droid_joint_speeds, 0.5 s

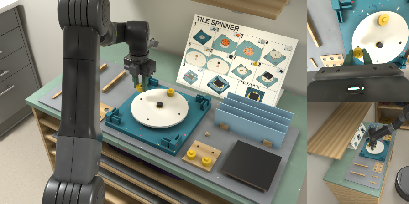R joints -25 44 73 0 63 25, 596 176 124, 0 0 -100, 0 -100 0, 28. Torso joints 494. Base. Camera -214 -396 888, 64 41 -65, 53 -85 -1

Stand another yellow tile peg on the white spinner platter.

[0.00, 0.08, 0.05, 0.00, -0.13, 0.00, 1.00, 0.000, 0.000, 0.000, 0.000]
